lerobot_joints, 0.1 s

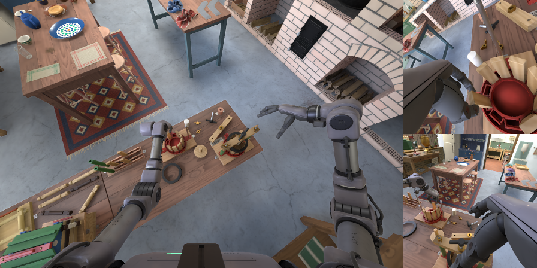R joints 16 47 116 84 -86 9, 461 -291 459, -25 42 -87, 86 52 0, 96, tips 15 -12 123, 26 105 124, 5 106 125, -16 106 122, -40 102 103. L joints 20 -1 67 11 -62 -33, 551 232 133, -12 12 -99, -86 48 17, 11, tips 15 -29 124, 22 -64 125, 5 -45 63, -12 -43 56, -28 -40 51. Torso joints 694. Base. Head 0 69. Camera 216 0 981, 36 0 -93, 0 -100 0
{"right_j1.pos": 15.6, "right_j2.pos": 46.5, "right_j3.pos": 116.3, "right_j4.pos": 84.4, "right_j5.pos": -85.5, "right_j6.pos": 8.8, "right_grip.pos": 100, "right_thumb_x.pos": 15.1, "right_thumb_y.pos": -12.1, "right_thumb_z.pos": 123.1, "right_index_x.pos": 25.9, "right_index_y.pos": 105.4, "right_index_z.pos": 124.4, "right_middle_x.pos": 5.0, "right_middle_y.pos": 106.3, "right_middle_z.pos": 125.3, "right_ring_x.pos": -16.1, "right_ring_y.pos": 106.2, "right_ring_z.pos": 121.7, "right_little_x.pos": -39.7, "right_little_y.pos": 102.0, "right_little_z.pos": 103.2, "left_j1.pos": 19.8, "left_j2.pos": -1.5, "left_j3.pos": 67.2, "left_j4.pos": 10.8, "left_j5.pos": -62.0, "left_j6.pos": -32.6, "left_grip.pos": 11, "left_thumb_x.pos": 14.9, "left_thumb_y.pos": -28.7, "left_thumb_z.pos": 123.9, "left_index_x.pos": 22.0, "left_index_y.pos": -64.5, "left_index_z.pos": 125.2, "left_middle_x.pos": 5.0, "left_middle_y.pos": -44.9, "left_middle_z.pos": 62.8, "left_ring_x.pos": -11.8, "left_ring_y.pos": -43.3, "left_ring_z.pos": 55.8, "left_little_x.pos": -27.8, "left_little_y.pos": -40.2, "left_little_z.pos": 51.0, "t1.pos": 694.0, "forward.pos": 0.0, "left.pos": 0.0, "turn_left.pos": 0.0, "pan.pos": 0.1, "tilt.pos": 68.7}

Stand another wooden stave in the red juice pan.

{"right_j1.pos": 15.6, "right_j2.pos": 46.6, "right_j3.pos": 116.3, "right_j4.pos": 84.4, "right_j5.pos": -85.5, "right_j6.pos": 8.8, "right_grip.pos": 100, "right_thumb_x.pos": 15.0, "right_thumb_y.pos": -12.0, "right_thumb_z.pos": 123.1, "right_index_x.pos": 25.9, "right_index_y.pos": 105.4, "right_index_z.pos": 124.4, "right_middle_x.pos": 5.0, "right_middle_y.pos": 106.3, "right_middle_z.pos": 125.3, "right_ring_x.pos": -16.1, "right_ring_y.pos": 106.2, "right_ring_z.pos": 121.8, "right_little_x.pos": -39.7, "right_little_y.pos": 102.0, "right_little_z.pos": 103.2, "left_j1.pos": 19.6, "left_j2.pos": -1.5, "left_j3.pos": 67.5, "left_j4.pos": 10.8, "left_j5.pos": -62.2, "left_j6.pos": -32.6, "left_grip.pos": 0, "left_thumb_x.pos": 15.9, "left_thumb_y.pos": -33.8, "left_thumb_z.pos": 122.9, "left_index_x.pos": 22.0, "left_index_y.pos": -59.5, "left_index_z.pos": 124.2, "left_middle_x.pos": 5.0, "left_middle_y.pos": -44.2, "left_middle_z.pos": 63.3, "left_ring_x.pos": -11.7, "left_ring_y.pos": -43.4, "left_ring_z.pos": 55.8, "left_little_x.pos": -27.6, "left_little_y.pos": -40.3, "left_little_z.pos": 51.0, "t1.pos": 693.9, "forward.pos": 0.1, "left.pos": 0.0, "turn_left.pos": 0.0, "pan.pos": 0.1, "tilt.pos": 68.7}
